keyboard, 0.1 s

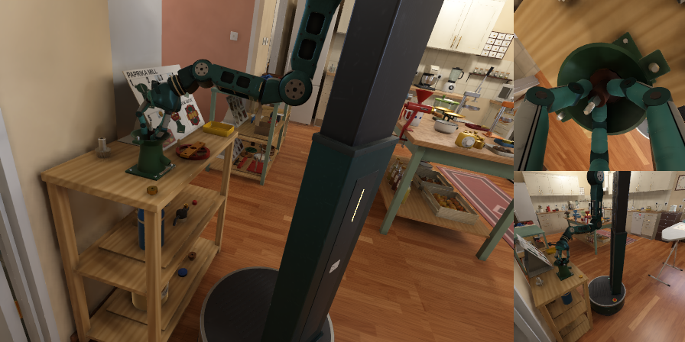R -278 310 806, -34 94 -5, 92 34 18, 21, tips 0 -19 153, 17 10 153, -16 9 153. Base. Camera 438, 7 43 90, 99 -15 0

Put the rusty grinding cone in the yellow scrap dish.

> x17 thumb 0 8 -4 index -9 -5 -5 middle 10 -5 -5
